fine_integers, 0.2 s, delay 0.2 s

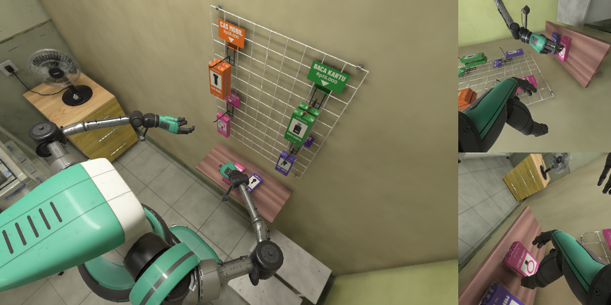R 504 -11 66, 42 1 -91, -3 100 0, 76, tips 15 1 125, 24 92 126, 7 92 126, -10 40 66, -22 39 60. L 489 270 265, 87 3 -50, -4 100 -1, 76, tips 15 -1 125, 23 -92 126, 6 -92 126, -10 -40 66, -21 -39 59. Base. Camera 101 -342 1131, 40 34 -85, 66 -75 1
50359,-1131,6556,-473,27028,76,7635,1478,71,12463,2426,9202,12560,658,9210,12551,-1022,3990,6600,-2163,3864,5975,48855,27030,26541,-525,20925,178,7602,1458,-124,12458,2346,-9215,12562,615,-9237,12564,-974,-4041,6592,-2145,-3914,5934,0,0,0

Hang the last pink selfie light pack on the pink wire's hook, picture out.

50570,-1033,6255,-474,27029,75,7650,1483,70,12463,2423,9214,12558,654,9228,12552,-1028,3987,6591,-2138,3858,5979,48828,27030,26563,-526,20923,176,7616,1490,-159,12452,2344,-9204,12563,610,-9325,12562,-982,-4073,6536,-2148,-3927,5945,0,-3,1
